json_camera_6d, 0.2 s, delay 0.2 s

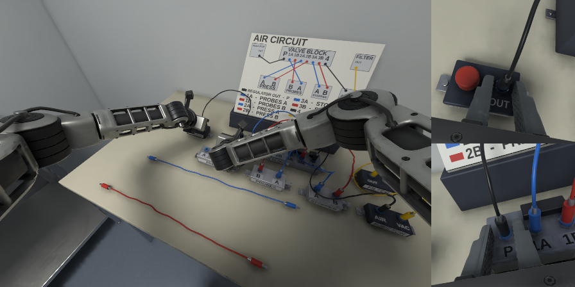R 97 -22 614, 37 -28 88, 91 30 -29, 24. L -60 -78 669, 28 4 96, 91 30 -27, 24. Base. Head 0 45. Camera 475, 0 -71 -71
{"right": {"position": [0.097, -0.022, 0.614], "rotation": [0.182, -0.912, -0.368, 0.909, 0.299, -0.290], "gripper": 0.024}, "left": {"position": [-0.060, -0.078, 0.669], "rotation": [0.295, -0.954, -0.043, 0.915, 0.296, -0.275], "gripper": 0.024}, "base": [0.000, 0.000, 0.000], "head": [0.001, 0.786]}

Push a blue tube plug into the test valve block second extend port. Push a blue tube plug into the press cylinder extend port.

{"right": {"position": [0.075, -0.020, 0.552], "rotation": [0.193, -0.913, -0.359, 0.908, 0.305, -0.288], "gripper": 0.024}, "left": {"position": [-0.074, -0.095, 0.607], "rotation": [0.296, -0.955, -0.027, 0.915, 0.291, -0.279], "gripper": 0.024}, "base": [0.000, 0.000, 0.000], "head": [0.002, 0.786]}
